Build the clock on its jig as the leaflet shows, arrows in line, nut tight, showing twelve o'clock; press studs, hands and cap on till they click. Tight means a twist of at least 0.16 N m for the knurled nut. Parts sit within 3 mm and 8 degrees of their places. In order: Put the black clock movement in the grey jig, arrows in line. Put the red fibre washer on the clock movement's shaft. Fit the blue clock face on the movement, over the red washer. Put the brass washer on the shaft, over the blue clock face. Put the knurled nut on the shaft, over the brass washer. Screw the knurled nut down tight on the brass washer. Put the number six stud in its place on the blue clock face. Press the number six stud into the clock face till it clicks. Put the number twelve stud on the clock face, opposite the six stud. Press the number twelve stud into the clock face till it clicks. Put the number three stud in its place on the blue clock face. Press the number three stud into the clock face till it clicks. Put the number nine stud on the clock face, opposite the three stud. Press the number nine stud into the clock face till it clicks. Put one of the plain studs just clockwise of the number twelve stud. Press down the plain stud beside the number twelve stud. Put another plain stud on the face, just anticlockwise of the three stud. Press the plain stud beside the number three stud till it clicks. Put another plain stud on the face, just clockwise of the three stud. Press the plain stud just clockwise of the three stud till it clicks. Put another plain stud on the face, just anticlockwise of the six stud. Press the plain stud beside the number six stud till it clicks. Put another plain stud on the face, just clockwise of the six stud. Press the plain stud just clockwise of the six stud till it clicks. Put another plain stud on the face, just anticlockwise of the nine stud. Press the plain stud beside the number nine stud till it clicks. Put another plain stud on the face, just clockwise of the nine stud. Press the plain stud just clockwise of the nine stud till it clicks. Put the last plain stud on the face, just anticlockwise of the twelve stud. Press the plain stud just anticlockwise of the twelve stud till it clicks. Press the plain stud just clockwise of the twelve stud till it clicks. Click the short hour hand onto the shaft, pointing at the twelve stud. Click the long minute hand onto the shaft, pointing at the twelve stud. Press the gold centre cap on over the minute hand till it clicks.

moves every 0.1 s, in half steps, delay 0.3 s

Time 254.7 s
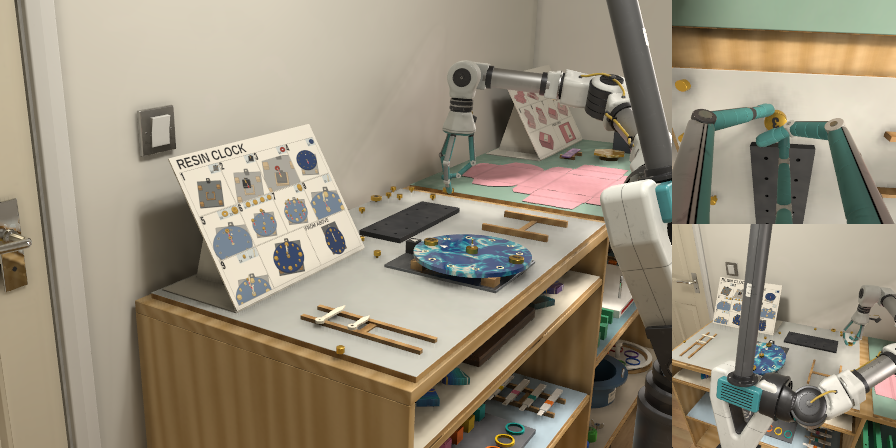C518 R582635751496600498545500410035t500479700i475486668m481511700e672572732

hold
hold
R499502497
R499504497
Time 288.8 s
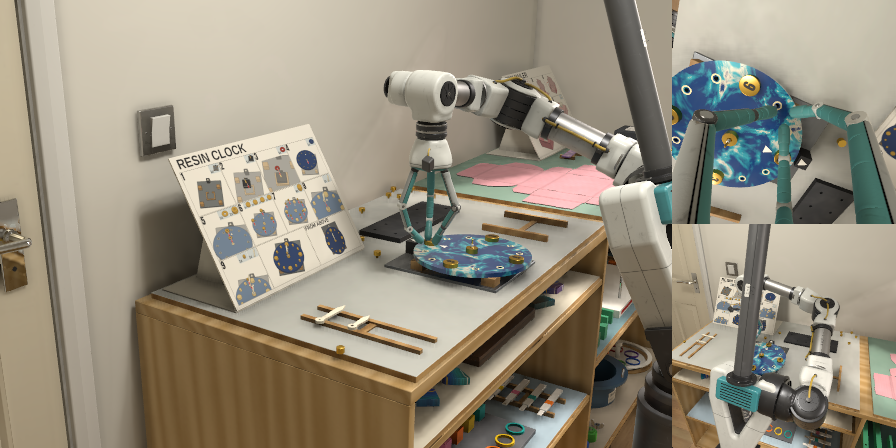C518 R548626622500600500424500564020t500483698i514508698m487508698e603569689

R423520576
R438530562i501500500
R454536546
R473530525
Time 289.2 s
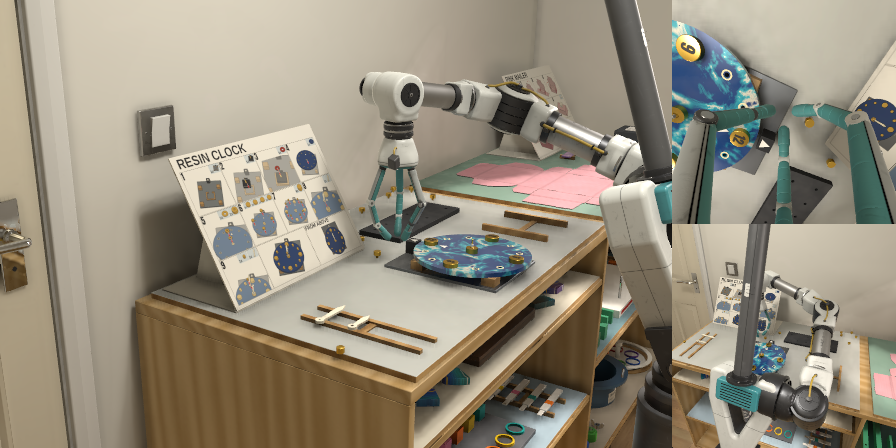C518 R533628636501600500424501564024t500481700i516509699m484509700e603572690

hold
hold
hold
hold
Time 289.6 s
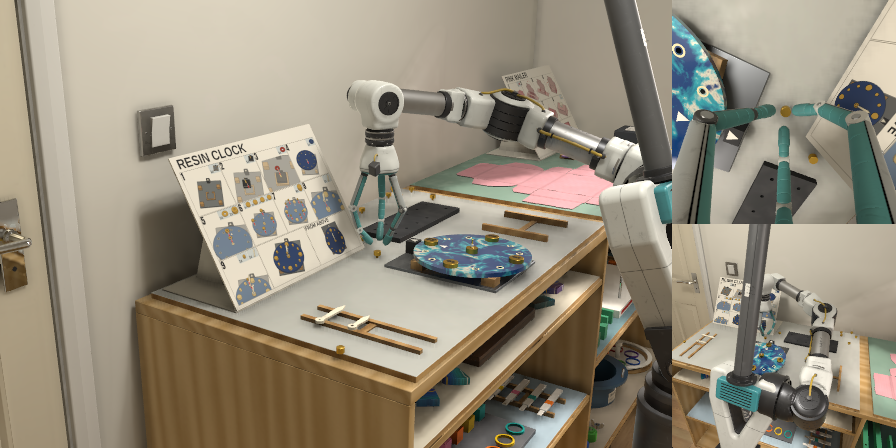C518 R526634644500600500424500564025t500481700i516509700m484509700e601576690

R501514498
R501528498
R503536499
R501534498
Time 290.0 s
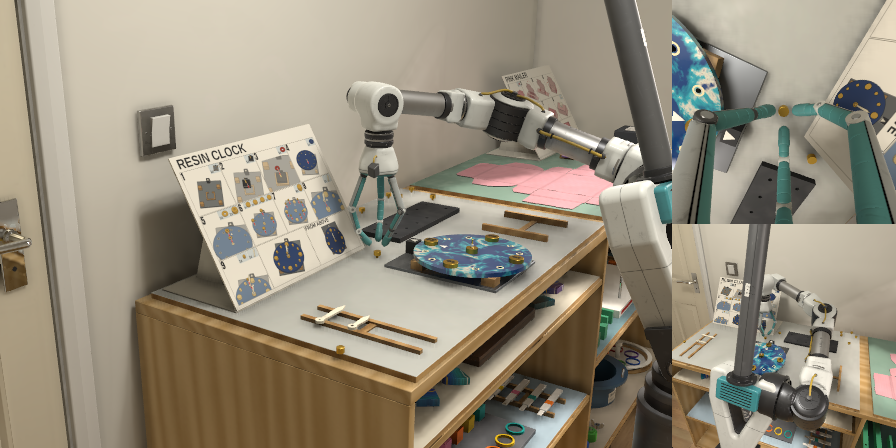C518 R526634644500600500424500564025t500481700i516509700m484509700e601576690

R501522498
hold
hold
hold
